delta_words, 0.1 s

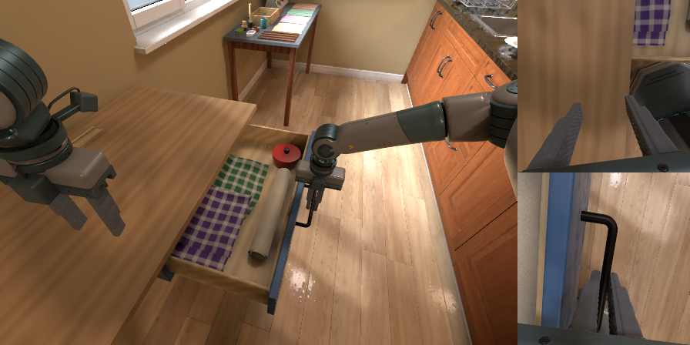R 173 631 464, 1 100 -1, 96 -1 -30, 12. L -281 364 228, -9 100 2, 99 9 -13, 60. Base. Head -6 46. Camera 1383, 0 72 70, 100 0 0

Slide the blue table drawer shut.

R left 23 away 8 tipaway 1 tipleft 1 close 10 L right 0 B500500500
